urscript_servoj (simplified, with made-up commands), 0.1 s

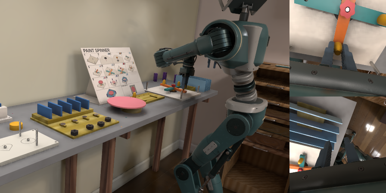R joints 66 98 -63 133 -85 90 96, 285 -379 179, 0 0 -100, -87 -50 0, 29. L joints 66 -1 -86 96 -116 96 95, 336 -98 60, 5 0 -100, 0 -100 0, 18. Torso joints 391. Base. Camera -350 1370 389, 53 -81 -25, -81 -57 10
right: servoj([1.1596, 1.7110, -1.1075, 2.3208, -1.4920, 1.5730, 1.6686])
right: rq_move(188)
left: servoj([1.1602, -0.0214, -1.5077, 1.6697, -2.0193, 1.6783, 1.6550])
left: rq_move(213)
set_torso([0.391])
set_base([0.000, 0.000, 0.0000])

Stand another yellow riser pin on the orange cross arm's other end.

right: servoj([1.1591, 1.7087, -1.1077, 2.3177, -1.4923, 1.5738, 1.6675])
left: servoj([1.1438, -0.0233, -1.5403, 1.6576, -2.0557, 1.6534, 1.6572])
left: rq_move(234)
